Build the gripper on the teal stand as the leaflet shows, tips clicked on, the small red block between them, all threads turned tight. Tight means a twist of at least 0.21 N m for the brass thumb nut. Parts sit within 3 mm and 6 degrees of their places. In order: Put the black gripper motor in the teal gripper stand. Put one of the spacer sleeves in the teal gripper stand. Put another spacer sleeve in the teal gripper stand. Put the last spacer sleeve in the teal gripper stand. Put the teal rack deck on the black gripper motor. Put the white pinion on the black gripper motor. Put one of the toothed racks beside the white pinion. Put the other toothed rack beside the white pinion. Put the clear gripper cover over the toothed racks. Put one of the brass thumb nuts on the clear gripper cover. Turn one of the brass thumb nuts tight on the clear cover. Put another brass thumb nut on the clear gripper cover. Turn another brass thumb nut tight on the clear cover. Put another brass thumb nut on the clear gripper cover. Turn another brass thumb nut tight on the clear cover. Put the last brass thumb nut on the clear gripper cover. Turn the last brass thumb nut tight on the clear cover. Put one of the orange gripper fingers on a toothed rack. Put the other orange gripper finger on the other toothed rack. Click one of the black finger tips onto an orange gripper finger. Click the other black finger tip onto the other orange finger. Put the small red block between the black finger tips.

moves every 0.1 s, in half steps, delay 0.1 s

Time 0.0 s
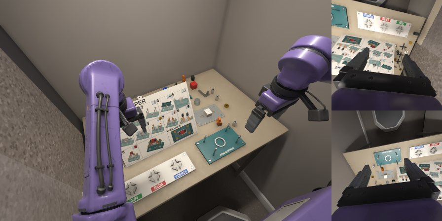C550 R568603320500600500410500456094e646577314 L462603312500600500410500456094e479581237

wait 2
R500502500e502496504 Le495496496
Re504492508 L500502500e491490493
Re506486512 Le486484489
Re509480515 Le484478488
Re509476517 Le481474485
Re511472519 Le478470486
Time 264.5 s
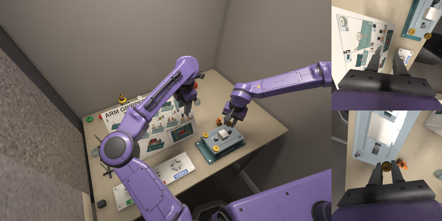C550 R569667362500600500419500558027e639572337 L511632361500600500548500412037e461596296

R500500500500640500500
R500500500500640500500e488484489
R500500500502640501500
R500500500502640501500
R500500500502640501500
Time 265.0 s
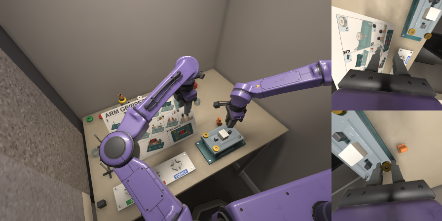C550 R569667362500600500506500600027e636569336 L511632361500600500548500412037e461596296

R500500500502640501500e481480488
R499500502500640500500
R499500502500642500500
R499500502500642500500
R499500502500640500500e473478482
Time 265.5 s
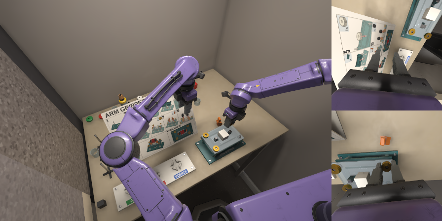C550 R569667362500600500589500546027e633565334 L511632361500600500548500412037e461596296

R499500502500640500500
R500498500500638500500
R500498500500622500500
R500498500500604500500
R500498500500590500500e473484482
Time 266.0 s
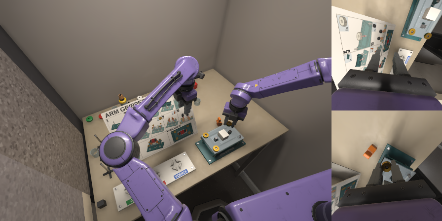C550 R569667362500600500586500449027e628561330 L511632361500600500548500412037e461596296

R500498500501586498500
R500498500501584498500
R500498500500584500500
R500498500500584500500
R500498500500586500500
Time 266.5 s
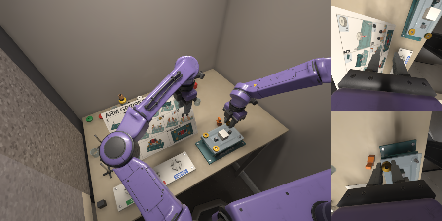C550 R569667362500600500539500408026e622558326 L511632361500600500548500412037e461596296

R502498501500586500500
R500498500500582500500
R500500500500558500500
hold
hold
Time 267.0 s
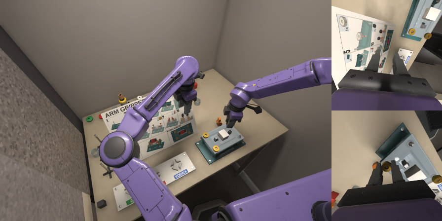C550 R569667362500600500483500401026e618556323 L511632361500600500548500412037e461596296

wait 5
R502502501
hold
hold
R502502501500502500511 L477486497500480500500
R502496501 L448472492500458500500
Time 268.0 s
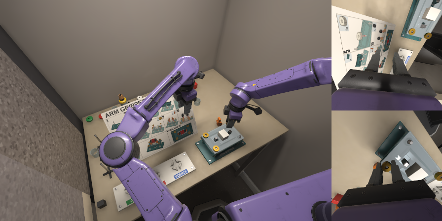C550 R569667362500600500479500402026e618556323 L510632361500600500548500412037e461596296

R501470503 L412464487500428500500
R503438508e517476475 L388462482500410500500
R509412527e529476474 L372464478500396500500
R517400547e546486489 L368466478500392500500
R525396562e548494498 L367466480500390500500
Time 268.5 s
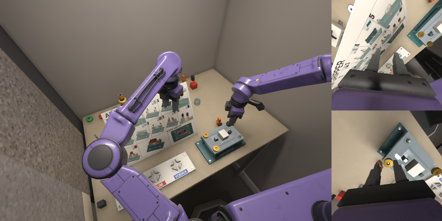C550 R570659364500600500478500402037e620553320 L493625359500600500584500446037e454589287

R527394570 L366466481500390500500
R528394573 L367466480499390502500
R527394570 L366466477499390502500e484484456
R527394570 L364466476499390502500
R527394570 L365470479500390500500
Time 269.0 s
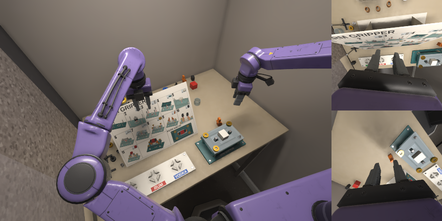C550 R575636378500600500478500402037e628552320 L464618354500600500597500525037e449584275

R526396572 L365478479500390500500
R527398570 L365486479498388499500
R526406565 L363494478496388498500
R521420556 L365500479497388496500e505498512
R515454541 L375518482497396496500e504510518
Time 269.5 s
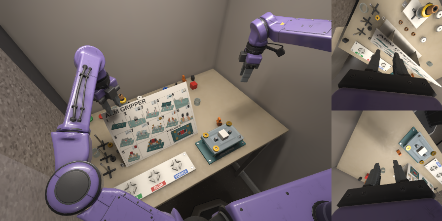C550 R581614393500600500478500402037e626554322 L436614350502600499547500588037e448581270

R510488530 L389540484500408496500
R505506516 L412576487499428497500
L433604491501446498500
L450624493501460498500
L461630494501468498500
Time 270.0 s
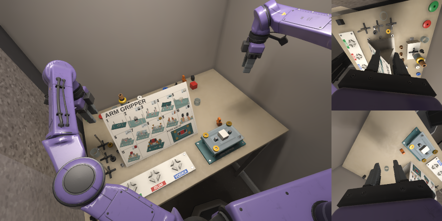C550 R583609399500600500478500402037e623557325 L413624346506600501485500599037e447586272

L472628497500480500500
L485626499
L497618501e485546490
L502610501502500501500
L505594503
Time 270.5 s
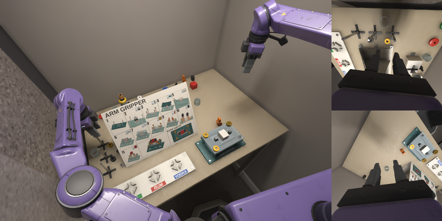C550 R583609399500600500478500402037e623557325 L408651345506600501471501596037e444595271

L505584503
L509576505
L509572505
L509562505
L507550504
